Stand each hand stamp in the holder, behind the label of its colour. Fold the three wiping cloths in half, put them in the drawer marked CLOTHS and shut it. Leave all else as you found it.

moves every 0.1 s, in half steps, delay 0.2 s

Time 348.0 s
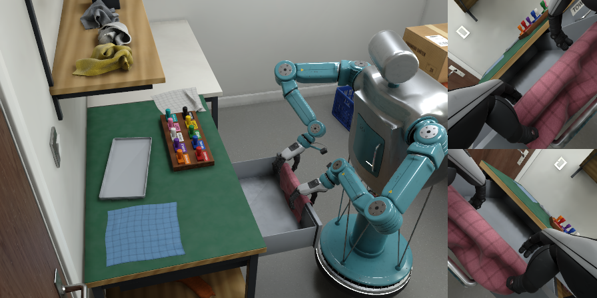C537 R566786588487599496406486468054t515513624i521581625m505581625e566706654 L578792544486599498598514515054t515487625i521419625m504419625e625737477

R504494500502502494500 L504486502500500494500
R502494498502500494500 L502484500501500492500
R502492500502500494500 L502484500501500492500
R502494500503502492500 L502484500501498492500
R502494500503502492500 L502482502501498492500
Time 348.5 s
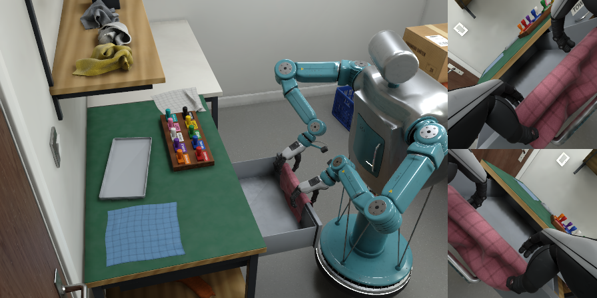C537 R568785588491600497406490468054t515513624i521581625m505581625e566704655 L579788544490600499598510516054t515487625i521419625m504419625e624735477

R502494500504500494500 L502482502501500492500
R502494500502500494500 L502484502502500494500
R502494500502500494500 L502488500502498494500
L500492500
R500498500500500498500 L500494500500500498500
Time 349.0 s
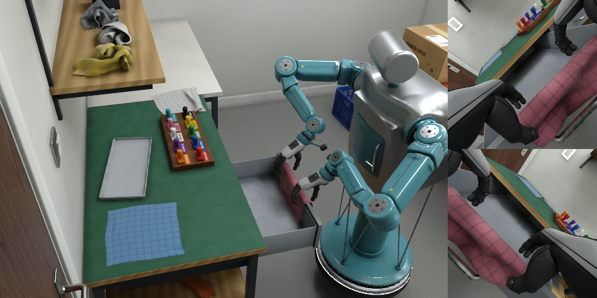C537 R569783589497600499405497469054t515513624i521581625m505581625e566701655 L580784544497600500598503517054t515487625i521419625m504419625e622733477

hold
hold
hold
Rt500505500i500495500m500495500 Lt500495500i500505500m500505500
hold
Rt500505500i500495500m500495500 Li500505500m500505500
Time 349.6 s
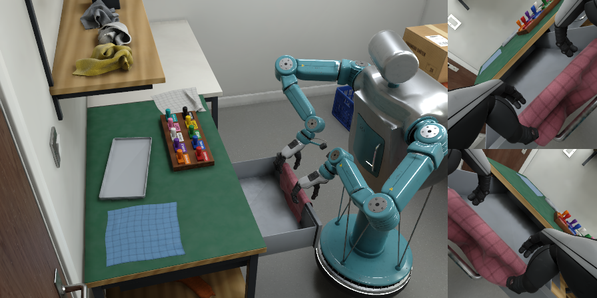C537 R569783588500600499405499469053t515513624i521581625m505581625e566701656 L580783544499600500598501518054t515487625i521419625m504419625e622732477

Rt500504500i500495500m500495500 Lt500496500i500505500m500505500
Rt500504500i500495500m500495500 Lt500496500i500505500m500505500
Ri500495500m500495500 Lt500496500i500505500m500505500
Rt500503500i500495500m500496500 Lt500496500i500505500m500505500
Rt500504500i500495500m500496500 Lt500495500i500505500m500505500
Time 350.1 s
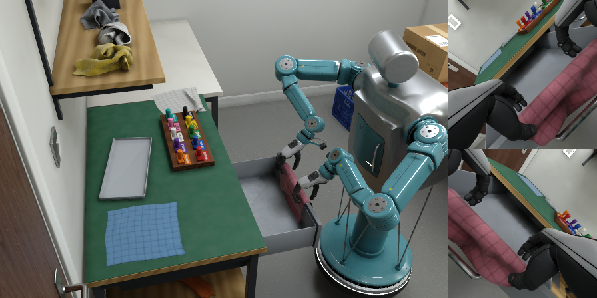C537 R569783589500600499405499469038t515520624i521573625m505573625e566701656 L580783544499600500598501518039t515481625i521427625m504427625e622732477

Ri500495500m499496500 Lt500495500i500505500m500505500
Rt500504500i500495500m499496500 Lt500495500i500505500m500505500
Rt500504500i500494500m500496500 Lt500495500i500505500m500505500
Rt500504500i500494500m500495500 Lt500495500i500506500m500505500
Rt500504500i500494499m500495500 Lt500495500i500506500m500505500
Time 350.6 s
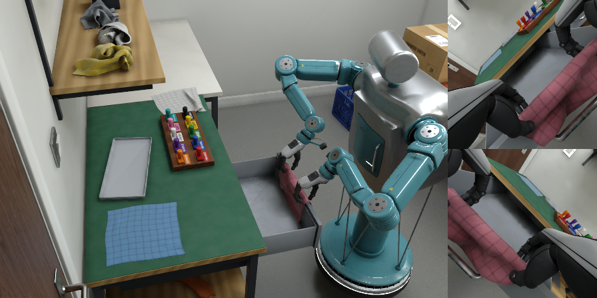C537 R569783589499600499405499469027t515525624i521566626m504566625e566701656 L580783544499600500598501518025t515474625i521434626m504435625e622732477

Rt500504500i500493499m500495500 Lt500495500i500507500m500506500
Rt500504500i500493499m500495500 Lt500494499m500506499
R502502502502500498500t500504500m500495500 Lt500492499i499503499m500507499
Rt500505500i499498500m500495500 L502504500500500498500t500493498i499508497m500504498
Rt499506500m500499500 Lt500489497i499511497m500505498
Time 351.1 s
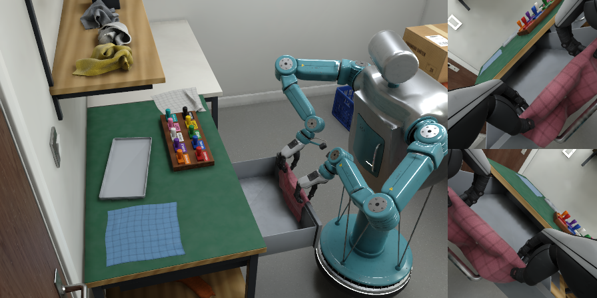C537 R568783588499600499405499469017t516529625i522561626m504561626e566700656 L579782544499600500598501518019t515471625i522437627m504438627e622732477

Rt499507499 Lt501485496i499513497m501507497
Rt500504499i500495499m500498499
Rt500508498i500492498m500495499 Li500510497
Rt501512497i500489497m500494498
Rt501514496i499488496m501494498 Lt501485496
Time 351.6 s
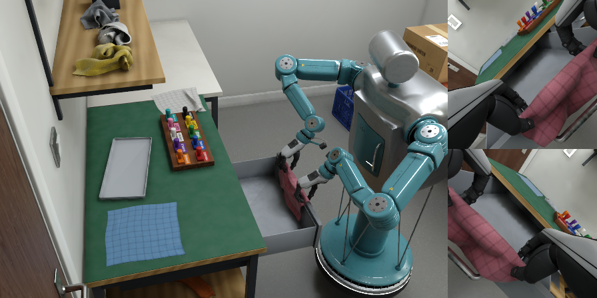C537 R569782588500600500405500469016t515530625i521561627m504561626e566700656 L579782544499600500598501518015t515471625i521441626m504441625e622732477

Rm501494498
hold
L504504502
hold
hold
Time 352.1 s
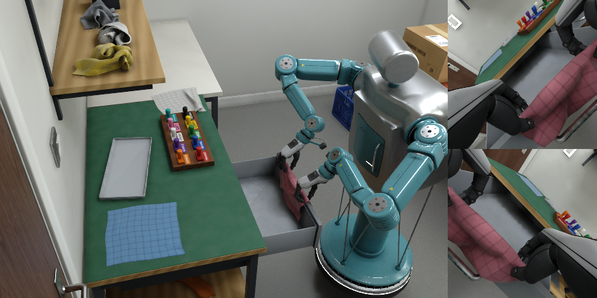C537 R568782588499600500405499469015t516530625i521561627m504560626e566700656 L579782544499600500598501518015t516471625i522441626m505441625e622732477

hold
hold
hold
R504504502
hold
hold
hold
hold
hold
hold
L504504502
hold
hold
R506504502
hold
hold
hold
hold
hold
L506504502
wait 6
L504504502
R506502502 L504504502500502496500
R506502502500500496500 L504502502
hold
R506500502 L506502502
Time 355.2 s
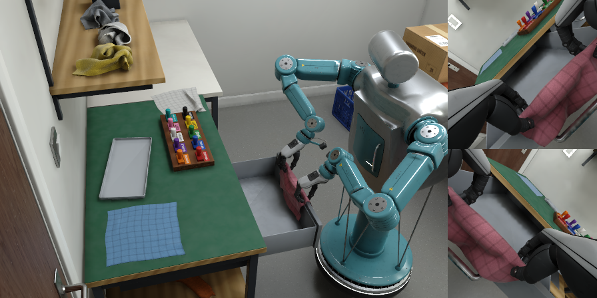C537 R568782589499600500405499469015t516531625i521561627m504560626e566700656 L580782544500600500598500518015t516471625i522440626m505441626e622732477

L506500504
R506498502 Le494492502
L504498502498502498500
R506498502
R506496502 L504498502i499511496
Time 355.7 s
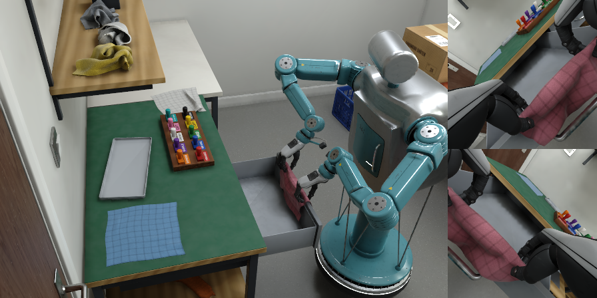C537 R569782589500600500405500469015t516531625i521561627m504561626e566700656 L580782544500600500598500517015t516470625i522440627m505440626e621731477

L504496502
R506496502
R506494502 L504494502
hold
R506494500 L504494502
L504494502
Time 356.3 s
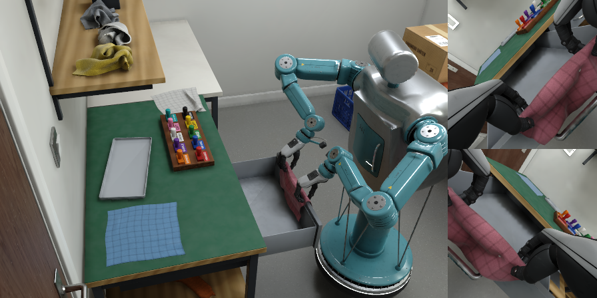C537 R569782589501600500405501469015t516532625i521562627m504561627e566699656 L580782544501600499599499517015t516469625i522439626m505440626e621731477

R506494500
L504494504
R506494500 L504494504
L504494502
R506496502 L504494502
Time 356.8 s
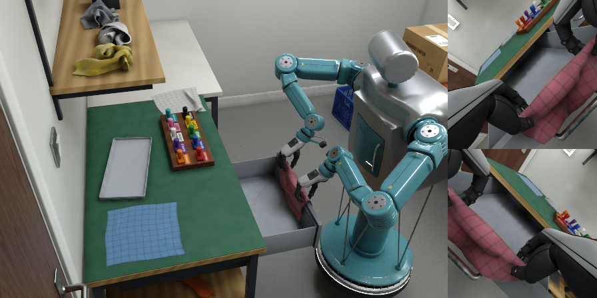C537 R569781589501600500405501469015t516532625i521562627m504561627e566699656 L580781544501600499599499517015t516469625i522439626m505439626e621730477

R506496502 L504494502
Rt500505498i500493498m500496498 L504498502t500489497i499511497
Rt500502500m500496499 L504502502t500496499i499507498
R502502500t500503499i500496498 Li499508497
Rt500505498i500495498m500498499 L504502502t500495498i499509497
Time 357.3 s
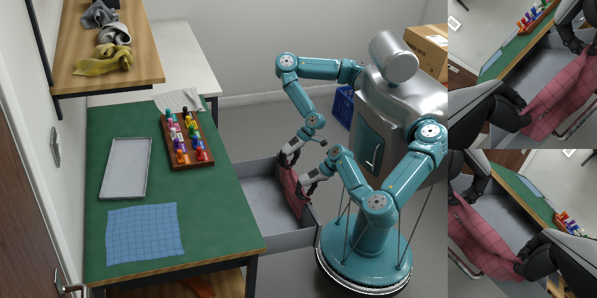C537 R569779589501600500405500469001t516540623i521554625m504556624e566698657 L580779544500600499599500517003t516461623i521442626m505444625e620730477

R500500500m500498499 L504500502t500494498
hold
R500498500
R500496500 L500498500m500502499
hold
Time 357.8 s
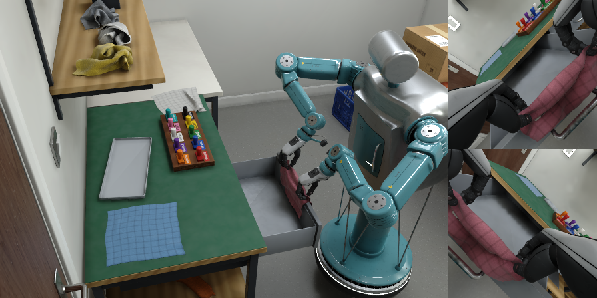C537 R569779589501600500405501469000t516539622i521554624m504555624e566698657 L580779544501600499599499517000t516461623i521447624m505445624e620730477

R500498500 L500496500
R500498500 Lm500501500
R500496500 L500498500
L500498500
R500498500 L500496500i500505498
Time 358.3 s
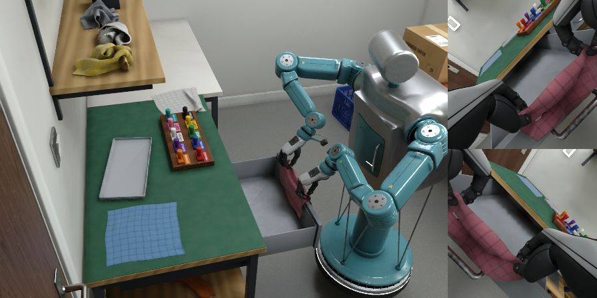C537 R569779589501600500405501469000t516539622i521554624m504555624e566697657 L580779544501600499599499517000t516461623i521447624m505445624e620729477

R500498500
L500498500
R500498500
R500498500 L500498500
hold
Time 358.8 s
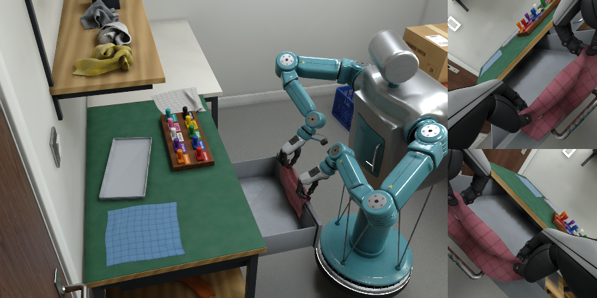C537 R569778589501600500405501469000t516539622i521554624m504555624e566697657 L580778544501600499599499517000t516461623i521447624m505445624e620729477

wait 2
Rt500509497i499493498m500497499 Lt501490496i499507497m500503499
R500498500t501510497i499492497 L500498500t501489496i499508497
R500494500t501511497 L500494500
R500488500m500497499 L500488500
R500480500t501511496m500496498 L500480500502500500500t501489496
R498474500i499491496 L500474498i500509497
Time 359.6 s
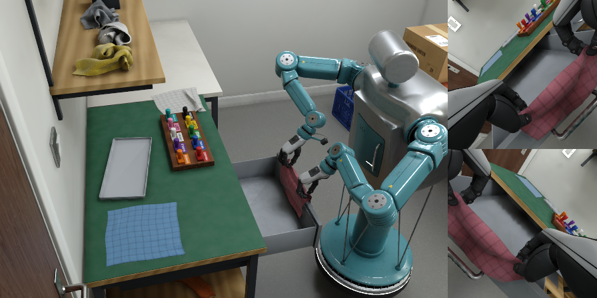C537 R569777589501600500405501469000t516539623i521554625m504555625e566696657 L580777544501600499599499517000t516460623i521447624m505446624e620729477

R498470500t501511496 L498470498500498502500
R500470502 L498470498
R498468502 L500468500t501488496m500503499
R498468500502500502500 L500468498
R498466500 L498466498
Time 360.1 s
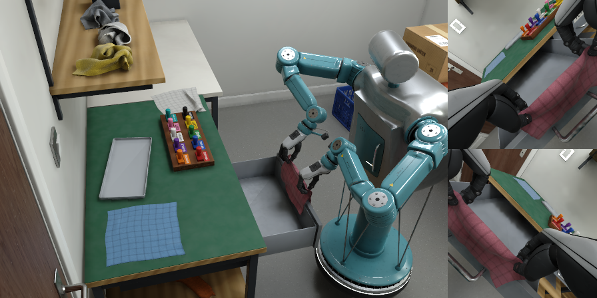C537 R569771589501600500405501469000t516540623i520554625m504555624e567692659 L580771544500600500598500518000t516461623i521448625m505446624e619726476

R498464500500500500500 L498464498e490476497
R498460500 L498460498i499509496
R498460500e509466507 L498460498
R496462498 L496462498
R494464498 L496464498
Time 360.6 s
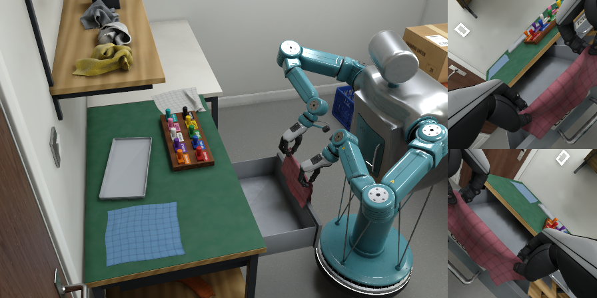C537 R569761589500600500405500469000t516540623i520554625m504555624e569685661 L580761544500600500598500518000t516460623i522447625m504447624e617721476

R490466499 L492466497502500498500
R488470499500500498500 L488470497
R482476495502500496500 L481476493500500498500
R475482494502500496500 L475482494500500496500
R473486494502500496500 L473486494502500496500
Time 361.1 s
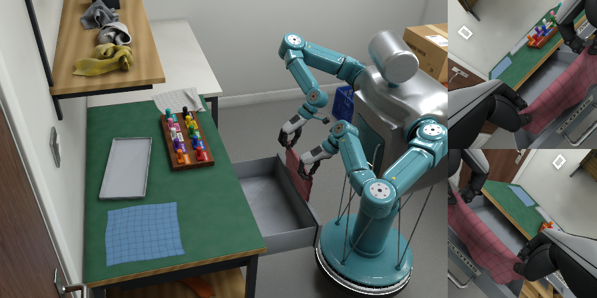C537 R567752589501600500405501469000t516540623i520554625m504555624e571679663 L578752543501600501598499518000t516460623i522447625m504447624e615717476

R476488496502500496500 L475486494502500496500
R482488495 L481488493
R486492497500500498500 L486492495500500498500
R492496499
R496498500
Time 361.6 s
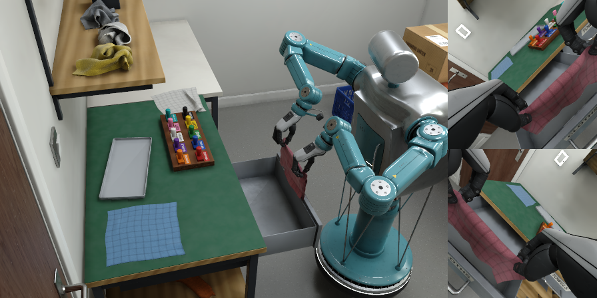C537 R561748587505600502405505469000t516540623i520554625m504555624e572677664 L572748542504600501598495517000t516460623i522447625m504447624e614714476

L500500500
hold
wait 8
R500504500502500498500 L498504498500500498500
R498512498502500496500 L498512496502500496500
R494522496502500494500 L496522496501498492500
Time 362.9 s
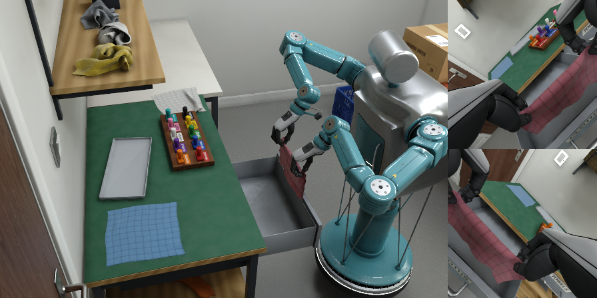C537 R560747587505600502405506469000t516540623i520554625m504555624e572677664 L571747541505600501598495517000t516460623i522447625m504447624e614713476

R491534493503500492500 L491534493501498490500
R489544491505500488500 L489542491501500488500e506510498
R489548491505500486500 L489548489503500486500
R491550491503500486500 L491550491503500484500
R491552493503500486500i500490497e490522477 L493552492503500484500
